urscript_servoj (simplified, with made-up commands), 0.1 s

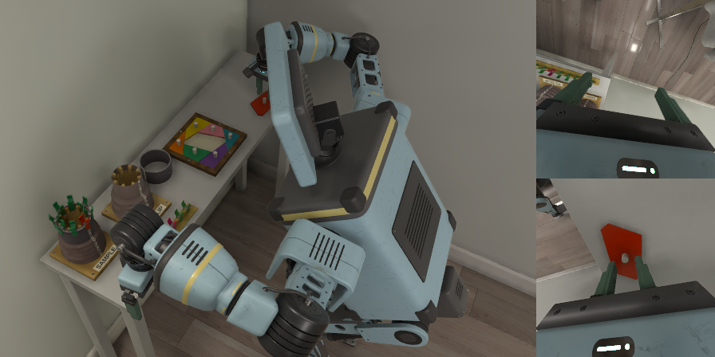R joints 131 75 -83 109 94 -99 135, 474 -421 47, 0 0 -100, 98 -19 0, 32. L joints 51 132 3 99 134 -99 9, 370 470 281, 0 0 -100, 0 100 0, 110. Torso joints 237. Base. Camera 5 883 1267, 20 -61 -77, -93 -37 5
right: servoj([2.2842, 1.3151, -1.4571, 1.9083, 1.6406, -1.7294, 2.3575])
right: rq_move(181)
left: servoj([0.8817, 2.3104, 0.0552, 1.7337, 2.3470, -1.7310, 0.1594])
left: rq_move(0)
set_torso([0.237])
set_base([0.000, 0.000, 0.0000])

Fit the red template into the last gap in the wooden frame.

right: servoj([2.2793, 1.3146, -1.4591, 1.9093, 1.6370, -1.7244, 2.3586])
set_base([0.000, 0.000, -0.0004])
